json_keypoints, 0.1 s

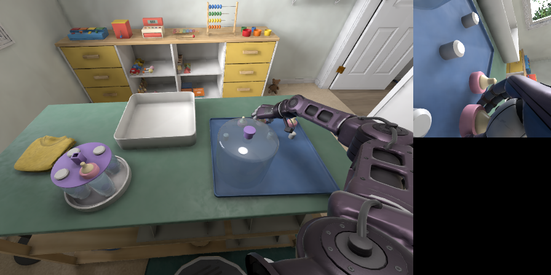R 543 -493 45, 37 -33 -87, 67 75 0, 39, tips 13 13 104, 18 65 105, 4 65 105, -11 59 102, -23 61 92. Base. Head -24 47. Camera 124 -36 547, 62 -27 -73, -40 -92 0
{"arm": {"points": [498.5, -453.3, 149.3, 523.5, -515.0, 45.2, 562.9, -470.9, 45.3], "thumb": [12.8, 13.3, 104.5], "index": [17.7, 64.7, 105.4], "middle": [3.6, 65.5, 105.5], "ring": [-10.8, 59.2, 102.2], "little": [-23.3, 61.0, 92.0]}, "base": [0.0, 0.0, 0.000], "head": [-0.413, 0.822]}

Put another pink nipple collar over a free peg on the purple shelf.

{"arm": {"points": [509.8, -428.9, 190.9, 540.0, -485.0, 86.8, 569.5, -451.6, 86.9], "thumb": [13.6, 27.9, 101.7], "index": [17.3, 56.0, 104.3], "middle": [3.1, 60.1, 104.6], "ring": [-10.8, 59.7, 102.2], "little": [-23.3, 61.6, 92.0]}}
